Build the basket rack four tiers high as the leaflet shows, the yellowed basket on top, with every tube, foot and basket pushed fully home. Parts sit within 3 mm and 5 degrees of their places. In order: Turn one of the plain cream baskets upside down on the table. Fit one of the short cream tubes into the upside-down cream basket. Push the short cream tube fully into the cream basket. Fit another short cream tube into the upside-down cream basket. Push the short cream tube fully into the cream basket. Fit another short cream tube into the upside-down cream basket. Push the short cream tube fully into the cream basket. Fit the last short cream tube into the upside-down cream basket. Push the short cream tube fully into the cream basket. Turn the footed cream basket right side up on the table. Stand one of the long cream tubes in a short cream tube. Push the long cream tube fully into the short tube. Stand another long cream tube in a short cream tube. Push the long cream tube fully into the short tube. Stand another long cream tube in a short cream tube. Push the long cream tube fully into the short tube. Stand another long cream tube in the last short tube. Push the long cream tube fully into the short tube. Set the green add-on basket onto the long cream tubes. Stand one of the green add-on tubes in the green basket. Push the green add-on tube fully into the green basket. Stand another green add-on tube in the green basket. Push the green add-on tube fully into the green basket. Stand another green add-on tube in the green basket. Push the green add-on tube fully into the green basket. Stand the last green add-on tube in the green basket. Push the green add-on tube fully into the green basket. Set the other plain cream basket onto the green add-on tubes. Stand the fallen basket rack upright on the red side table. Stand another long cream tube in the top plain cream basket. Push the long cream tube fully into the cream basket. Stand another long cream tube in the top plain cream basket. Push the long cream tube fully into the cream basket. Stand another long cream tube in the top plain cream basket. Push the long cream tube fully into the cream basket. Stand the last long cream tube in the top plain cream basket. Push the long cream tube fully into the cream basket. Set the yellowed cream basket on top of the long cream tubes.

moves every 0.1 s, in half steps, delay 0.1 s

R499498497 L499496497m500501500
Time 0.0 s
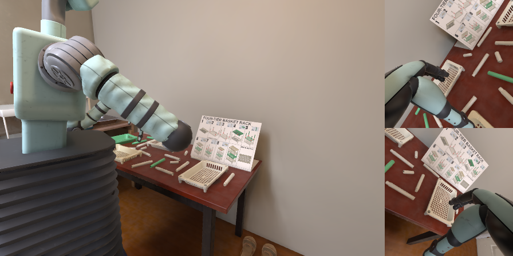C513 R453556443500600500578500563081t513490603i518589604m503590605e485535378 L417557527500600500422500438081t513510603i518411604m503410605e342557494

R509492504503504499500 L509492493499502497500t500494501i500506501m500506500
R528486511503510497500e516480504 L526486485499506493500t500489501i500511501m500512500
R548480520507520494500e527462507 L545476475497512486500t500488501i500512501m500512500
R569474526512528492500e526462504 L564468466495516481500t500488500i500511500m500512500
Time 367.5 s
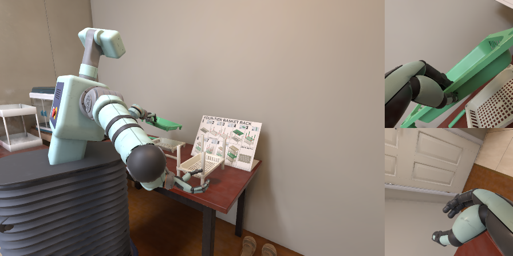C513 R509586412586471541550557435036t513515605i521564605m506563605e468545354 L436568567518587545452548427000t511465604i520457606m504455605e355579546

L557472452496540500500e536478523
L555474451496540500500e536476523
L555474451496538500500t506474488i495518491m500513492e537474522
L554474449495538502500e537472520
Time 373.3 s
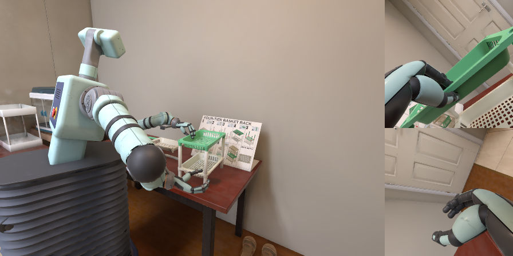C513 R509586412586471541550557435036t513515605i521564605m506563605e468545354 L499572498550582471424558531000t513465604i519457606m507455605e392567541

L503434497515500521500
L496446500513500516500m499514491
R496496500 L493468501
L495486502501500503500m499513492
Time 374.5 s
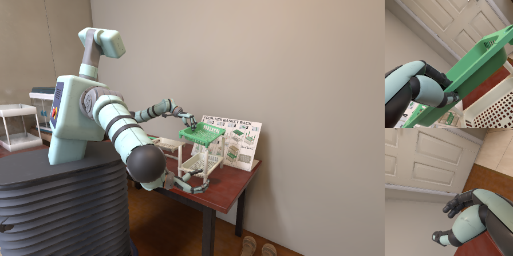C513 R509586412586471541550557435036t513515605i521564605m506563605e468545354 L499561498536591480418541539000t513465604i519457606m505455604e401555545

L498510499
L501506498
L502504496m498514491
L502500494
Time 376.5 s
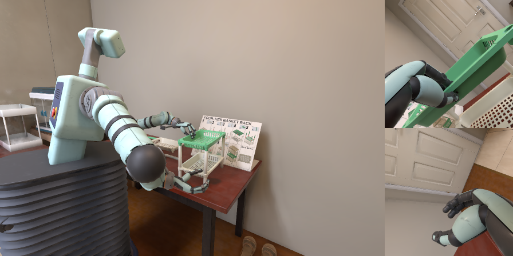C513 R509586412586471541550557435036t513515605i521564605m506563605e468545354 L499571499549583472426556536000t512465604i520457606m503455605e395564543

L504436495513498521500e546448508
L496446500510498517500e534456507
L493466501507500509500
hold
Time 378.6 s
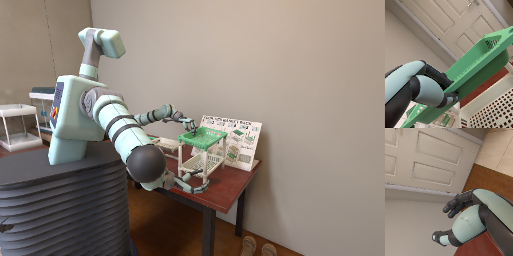C513 R509586412586471541550557435036t513515605i521564605m506563605e468545354 L500567498540588475420547538000t512465604i521457605m504455605e399560543

L492512503494500489500
L493510501497500492500
L495508502498500495500
L495506502497500497500
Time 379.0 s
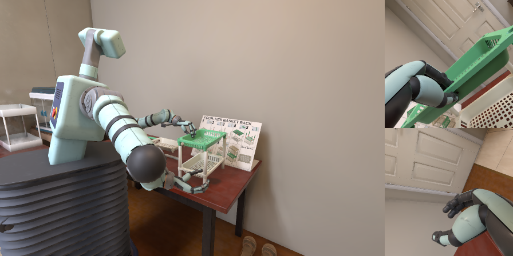C513 R509586412586471541550557435036t513515605i521564605m506563605e468545354 L499570498546584472424554536000t512465604i521457605m504455605e394565542

L496508500497500497500
L498510499
hold
Lt505477489
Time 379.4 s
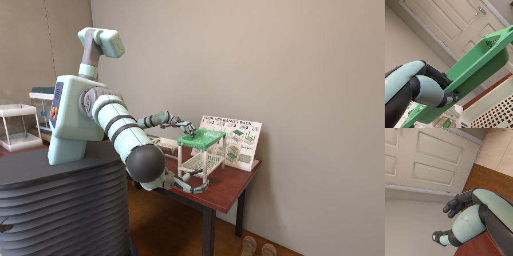C513 R508586412586471541550557435036t513515605i521564605m506563605e468545354 L499571498549582470426557535000t512464604i521457606m504455605e393566541

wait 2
L503478497507500514500
L507450494514500523500
L504438495513500521500
L496446500510500517500
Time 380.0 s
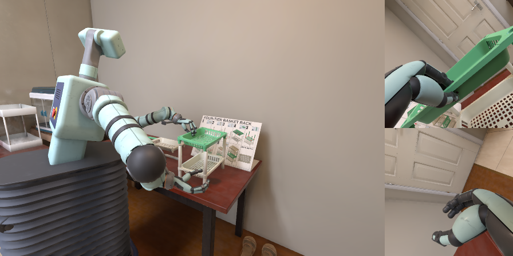C513 R509586412586471541550557435036t513515605i521564605m506563605e468545354 L500566498541587474421548538000t512465604i521457606m504455605e398561543

L493466501
L495486502501500503500
L497494501
hold
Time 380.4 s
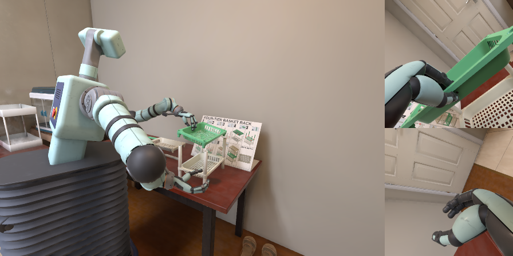C513 R509586412586471541550557435036t513515605i521564605m506563605e468545354 L499560498534592479417540540000t512465604i521457605m504455605e402554545

hold
hold
L499506497499498497500
L502516496500496496500
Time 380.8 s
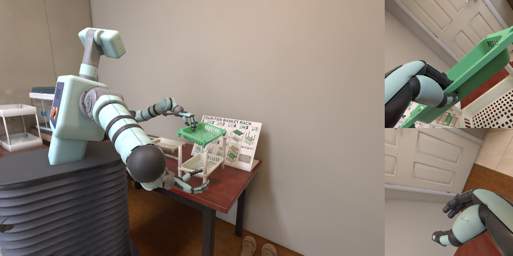C513 R509586412586471541550557435036t513515605i521564605m506563605e468545354 L499560498534592479417540539000t512465604i521457605m504455605e402554545

L502516496
L499512497
L498508499
L500506500
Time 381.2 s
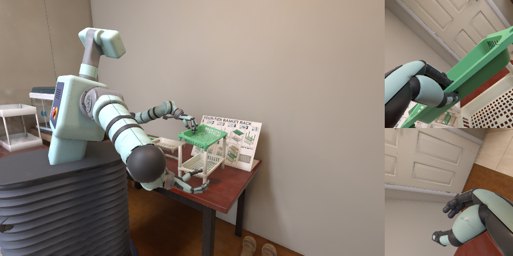C513 R509586412586471541550557435036t513515605i521564605m506563605e468545354 L500564498536591479417541538000t512465604i521457605m504455605e401557543

L503502497
L504500495499500497500
L499506497497500492500
L493512501494500489500
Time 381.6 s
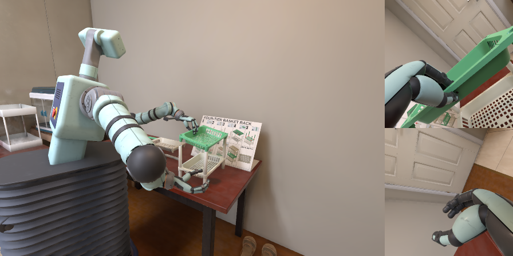C513 R509586412586471541550557435036t513515605i521564605m506563605e468545354 L501565497537590478418543538000t512465604i521457605m504455605e402557542

L491514505492500488500
L491516505492500488500
L492514503494500489500
L492512503496500490500
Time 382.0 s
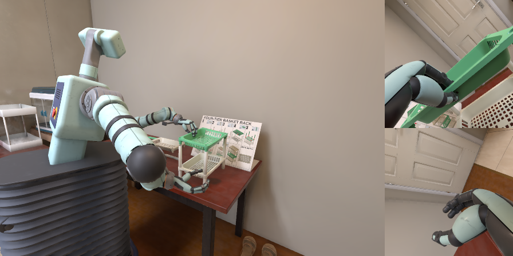C513 R509586412586471541550557435036t513515605i521564605m506563605e468545354 L500569497545586474422552535000t512465604i521457605m504455605e397563542

L495510502495500491500
L495506502496500494500t506476489i494518491
L495504502497500497500
L496504500497500497500
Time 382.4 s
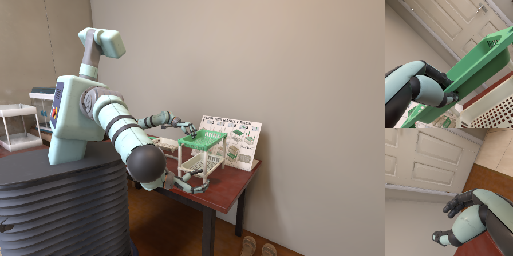C513 R509586412586471541550557435036t513515605i521564605m506563605e468545354 L500571498549582471425557534000t512465604i521457606m504455605e394566541

hold
L496502498
L498502499
hold
hold
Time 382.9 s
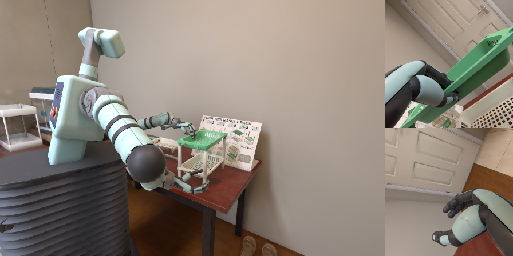C513 R509586412586471541550557435036t513515605i521564605m506563605e468545354 L500572498550581470426558533000t512465604i521457606m504455605e393567541

L497496501
hold
L498498499
hold
L497496501
hold
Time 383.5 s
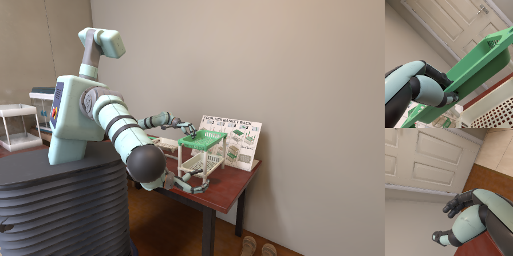C513 R509586412586471541550557435036t513515605i521564605m506563605e468545354 L500572498550581470425558533000t512465605i521457606m504455605e393567541

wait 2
Lt506477489i494517491m500512493
Lt503488496i497509497m500506497
Lt500501500i499500500m501500500
Li500499500m501499500
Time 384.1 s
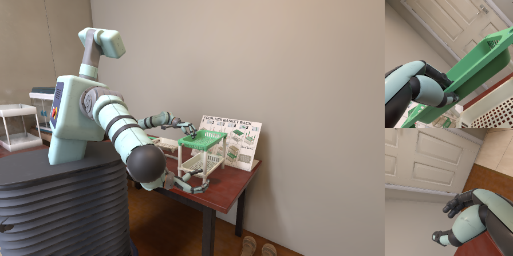C513 R509586412586471541550557435036t513515605i521564605m506563605e468545354 L500572498550581470425558533000t512466605i521456606m504454605e393567541

Lt500501500i500498500m500498500
Lt501501500i500498500m500497500
Lt501502499i500496500m500496500
Lt501508499i500490498m500491500
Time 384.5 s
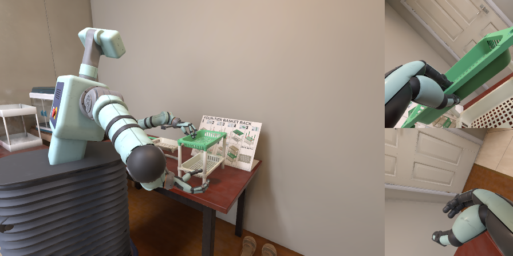C513 R509586412586471541550557435036t513515605i521564605m506563605e468545354 L500571498550581470425558533003t512469605i520456606m504452605e393567541

Lt501515499i501482498m501486500
Lt501512499i500484498m501490500
L496496498t500506500i500491500m501496500
hold
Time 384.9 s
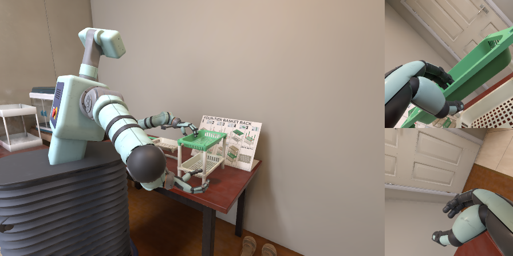C513 R509586412586471541550557435036t513515605i521564605m506563605e468545354 L500572498550581470425558533029t513482604i520440605m505440605e393567541

Li500501500
Li500501500
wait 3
L496470500
L493432501
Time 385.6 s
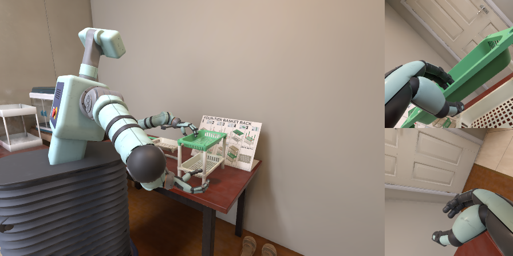C513 R509586412586471541550557435036t513515605i521564605m506563605e468545354 L499571498550581470425558533029t512482604i520440605m505440605e393567541

L493434501
L496466500
hold
hold
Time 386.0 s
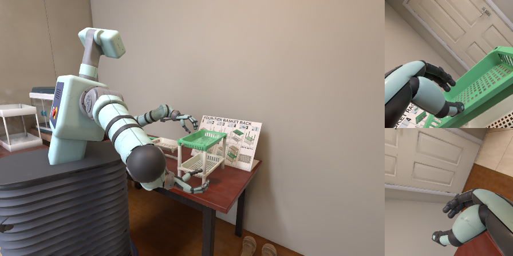C513 R509586412586471541550557435036t513515605i521564605m506563605e468545354 L499561498550581470425558533029t512482604i520440605m505440605e395563543

L497494501
L497476501
L497452501
L496428498
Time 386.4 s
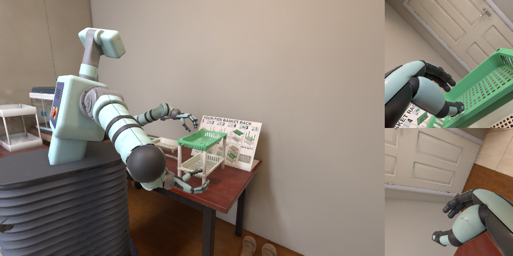C513 R509586412586471541550557435036t513515605i521564605m506563605e468545354 L499558498550581470425558533029t512482604i520440605m505440605e396562544

L496408498
L497402501
L497410501
L498432499
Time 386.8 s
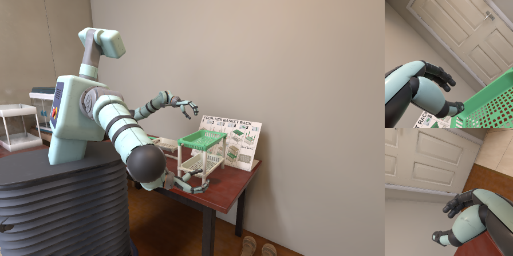C513 R509586412586471541550557435036t513515605i521564605m506563605e468545354 L499537498550581470425558533029t512482604i520440605m505440605e403550548

L496456498
L496476500
hold
hold
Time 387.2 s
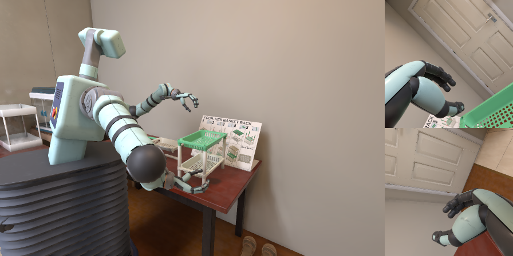C513 R509586412586471541550557435036t513515605i521564605m506563605e468545354 L499531498550581471425558533029t512482604i520440605m505440605e404546549

hold
B502497500
B508487500
B516475500
B523464501
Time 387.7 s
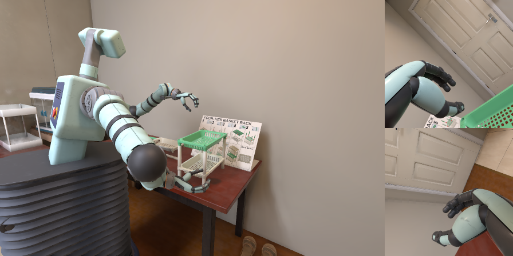C513 R510585412586471542551556435036t513515605i521564605m506563605e471545353 L500530498551581470426558533029t512482604i520440605m505440605e407546548

B528457501
B529455500
B527458500
B523466500
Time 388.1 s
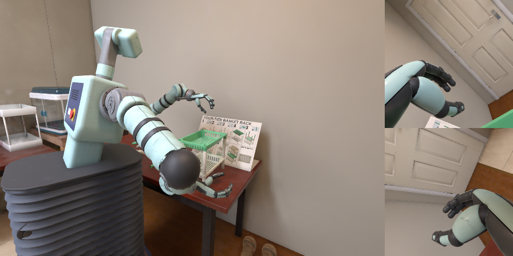C513 R532586405586471542550557435036t513515605i521564605m506563605e491545346 L522532491550582470425558533029t512482604i520440605m505440605e427546541

B516477500
B507489500
hold
hold
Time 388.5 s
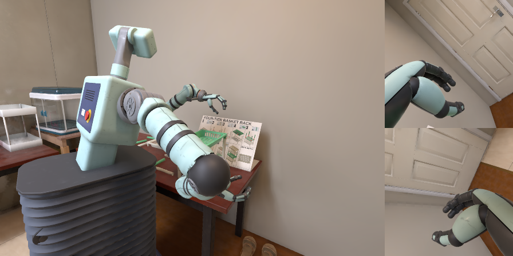C513 R544586401586471542550557435036t513515605i521564605m506563605e503545342 L535531487550582471425558533029t512482604i520440605m505440605e439546538

hold
hold
hold
hold
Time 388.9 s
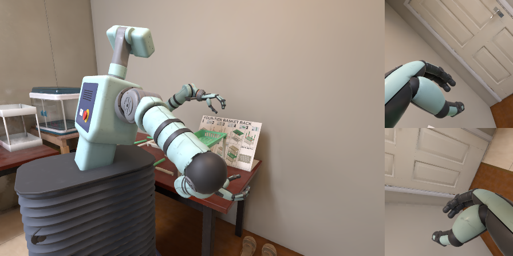C513 R544586401586471542550557435036t513515605i521564605m506563605e503545343 L534531487550581470425558533029t512482604i520440605m505440605e439546537

hold
hold
hold
R508496497507502503500t500503500i499498500m500498500 L492506508505504504500t500498500i500502500m500502500
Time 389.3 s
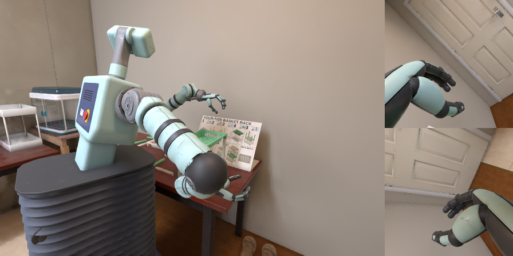C513 R543586401586471542551557435036t513515605i521564605m506563605e503545343 L533531487550581471425558533029t512482604i520440605m505440605e439546537

R519494495514506508500t500506500i499496500m500495500 L486516518509508510500t500495500i500505500m500504500
R528492494521510513500i500496500 L478528528515514517500m500504500
R535492493528512516500t500505500i500496500m500495500 L472538536519518521500t500496500i500505500m500504500
R535494495529514519500t500505500i500496500m500495500 L472540541519518523500t500496500i500505500m500504500
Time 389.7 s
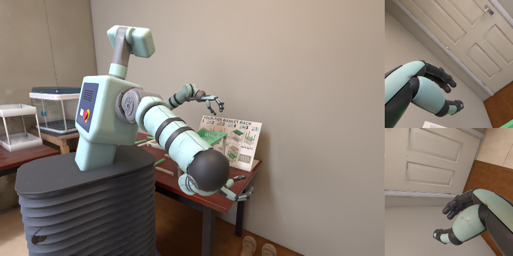C513 R548585400590472535544566439028t513520605i520560605m506559605e504543342 L531535491542587473424550541022t512478604i520444605m505443605e437544541

R531496498529514519500t500505500i500496500m500495500 L473540539521518524500t500496500i500505500m500504500
R529496503529514519500t500504500i500496500m500495500 L472540536521518524500t500496500i500505500m500504500
R526496506529514519500t500505500i500496500m500495500 L471540538521518524500t500496500i500505500m500504500
R520496510529512519500t500505500i500496500m500495500 L471540538521518524500t500496500i500505500m500504500
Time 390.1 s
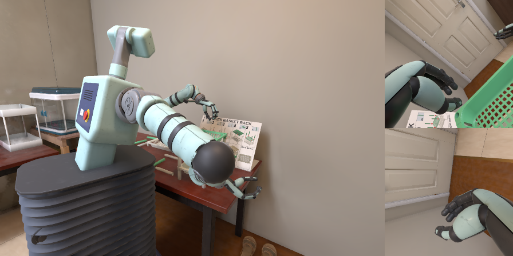C513 R556585399596479519528583452017t513525605i520556605m506554605e507538343 L524546499523596483424529558013t513474604i520449605m505448605e435539546

R516496513529512519500t500505500i500496500m500495500 L472542536519518521500t500496500i500505500m500505500
R515496515529514519500t500505500i500496500m500495500 L476546531518516518500t500496500i500505500m500505500
R512496518529514519500t499505500i500496500m500495500 L480550527515512517500t500496500i500505500m500505500
R507496520529514519500t499505500i500496500m500495500e512496512 L487554516510508513500t500496500m500505500
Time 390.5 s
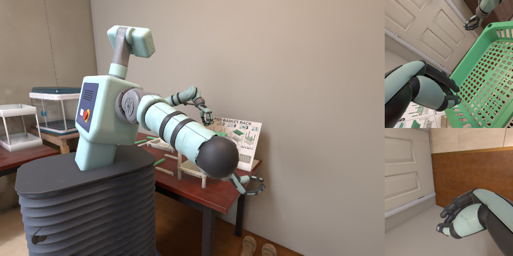C513 R561586402600492504509596473004t513531605i520550605m506547605e509536344 L518558508504600496430506571001t513469604i521456606m505454605e434536547

R503496525529514519500t500505500i500496500m500496500 L492556508t500495500
R501494529528514520500i500495500 L494544504502502501500t500497499i499503499m500501499
R499494530528514522500i500495500 L496526500t501487495i498506497m499506497
R495494533528514520500t500503499i500498500m499498499 L498510499t501486494i497507497m499507496
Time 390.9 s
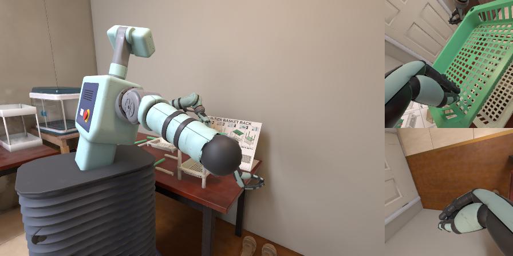C513 R562586406600506494494600492000t513535605i520546605m506543606e511536346 L517568510500600499432501574000t513466605i521458606m505458605e434540546

R492494536528514520500t500505498m499497498 Lt501494498i499502499m500503499
R487492538526512521500 L496498498t501498500i499501500m500501500
R483490541525512523500t500505498i499500499m500497499
R482488543525514523500i499499499m500497499 L497496501
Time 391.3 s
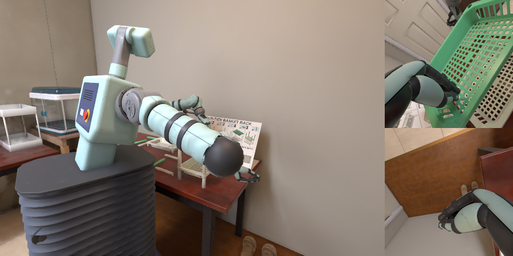C513 R560586414596524487478596515000t513536605i520545606m505543605e513538349 L517570510500600500432500574000t513464604i520458605m505459605e433541546

R479488545525514523500
R473486549527514524500 Lt500497499i500502499
R469484550524514525500
R466482551523512527500
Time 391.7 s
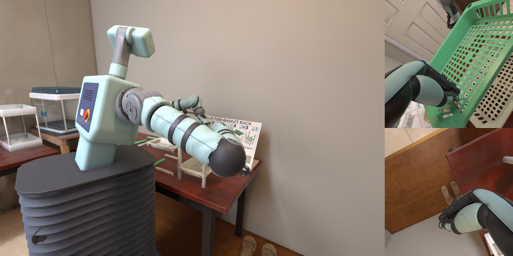C513 R555585424588544483464586536000t513537604i520545605m506543606e516541354 L517570510500600500432500574000t513465605i520459605m505458605e433541546

R463480554523512527500 Lt501497499
R457478556521512528500
R455474557521512528500 Li500499500
R450472557520512530500e520512541
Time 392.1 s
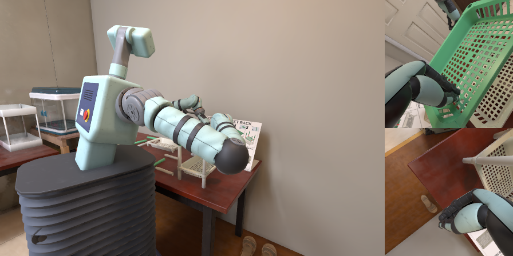C513 R547582436575564484452569553000t513537604i520545605m506543606e520542361 L517570510500600500432500574000t512465605i520460605m505459605e433541546

R446472558519512532500
R443468559517510531500
R441464560517510533500
R435464558514508534500
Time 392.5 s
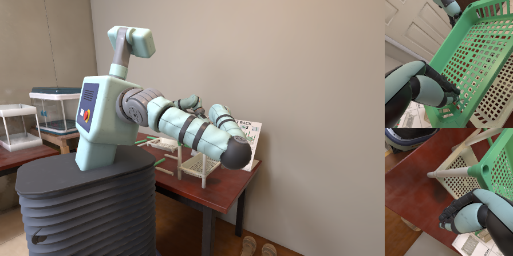C513 R534576449556582489443548567000t513537604i520545605m506543606e525543370 L517570510500600500432500574000t512466605i520460605m505459605e433541546

R431462558514508534500e515508552 Lt500497498
R427460556512508533500e512510555
R425458556511506535500e512506555
R424458553510506534500e511506557
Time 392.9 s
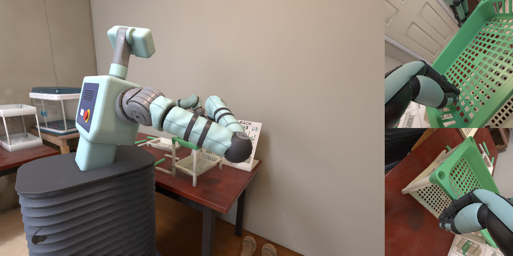C513 R519569462533594494438526574000t513537604i520545605m506542605e529543381 L517570510500600500432500574000t512466604i520460605m505459605e433541546

R426464549508504534500e507510557
R434476544505502530500e501516550
R444492535505502526500e494524541
R459518522504502517500e486536523
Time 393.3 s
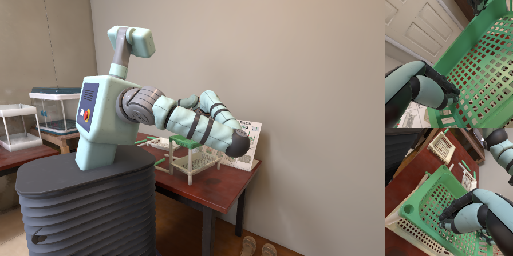C513 R501562474507600499437505577000t513536604i520545605m506542605e530546394 L517570510500600500432501574000t512466604i520460605m505459605e433541546

R473536513502502510500e481542509
R487534505e482534501
R496524500e486522498
R497512501m499498499
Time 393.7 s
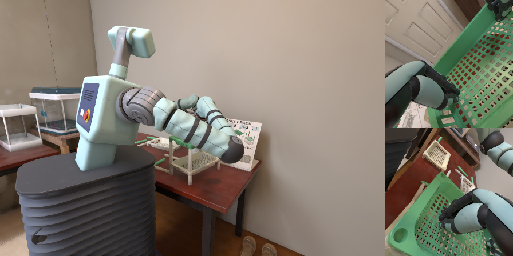C513 R496568477500600500437500578000t513536604i520545605m506542605e527552395 L517570510500600500432501574000t512466604i520460605m505459605e433541546

Li501499500
hold
hold
Rm500497499
hold
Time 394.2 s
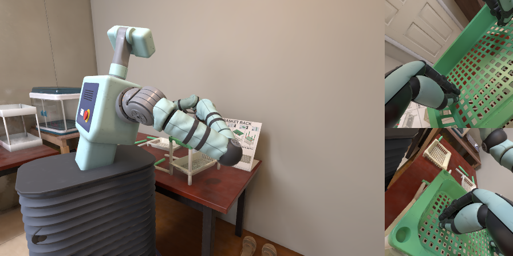C513 R496570477500600500437500578000t513537604i520545605m505542606e526553394 L517570510500600500432501574000t512466604i520461605m505459605e433541546

R499496497
L499496497
hold
L498498499
hold
R498498499
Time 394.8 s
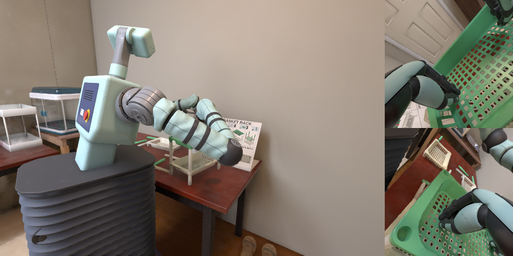C513 R496570477500600500437500578000t513537604i520545605m505542606e526553394 L517570510500600500432501574000t512466604i520461605m505459605e434541546

R497506501500498500500 L496506500502500501500
R497516501 L496516500
R497518501 L497518501
R499514502 L500514500
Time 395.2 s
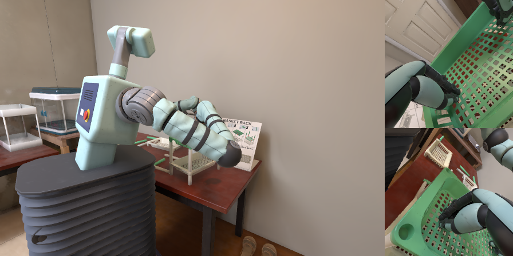C513 R496573477500600500437500577000t513537604i520545605m505542606e526554394 L517573510500600500432500574000t512466604i520461605m505459605e433542545

R501514503 L500514500
R502520501t501509497i499497499m500496498 L501522503t501491497i499501499m500503498
R504526502t502520492i498492497m499491495 L503528503t503481492i498506497m499508495
R505532504t504529485i497487494m499487492 L503534503t504472486i496511494m499512492
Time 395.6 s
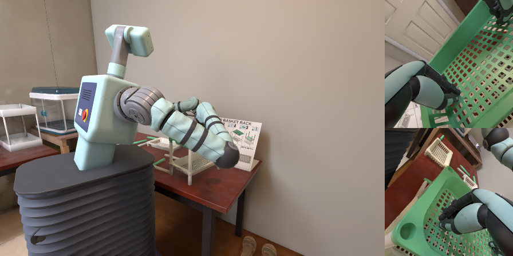C513 R496574477500600501437500577000t513537604i519544605m505541605e525556394 L517574510501600501432500574000t512465603i520461604m505459604e433543544

R507536505t504528484 L506538502
R506540507 L510542502t505475487m501510494
R508538506 L508542506
R508538506 L508542508
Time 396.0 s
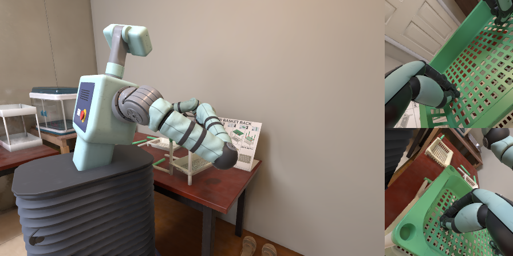C513 R496575477500600501437500577000t512539604i517543604m504538603e524556394 L517575510501600500432500574000t512459602i518464603m504461603e434544544

R511538511 L510542513
R508504506499500502500 L508508506499500502500
hold
hold
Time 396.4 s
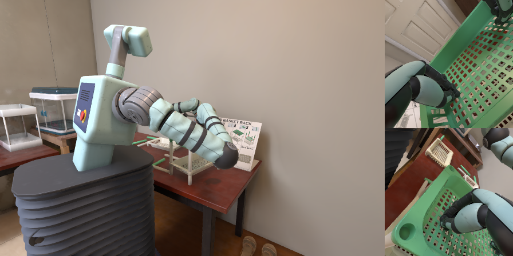C513 R497575477499600500436499577000t513539604i517543604m504537603e525556394 L518575510500600500432500574000t512459602i518464603m504461603e434544544

Rt504526485
hold
L497506501
R495498496499500497500 L492500499
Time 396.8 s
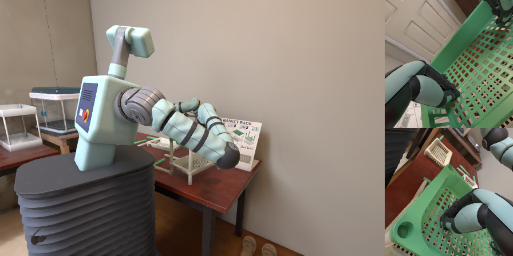C513 R497575478499600500437499577000t513539604i517544604m504537603e525556394 L518575511501600500432500574000t512459602i518464603m504461603e434544544

R492492492500502496500 L486494497
R493496495 L488498497
R494504498 L494506498
R498514499 L498514499
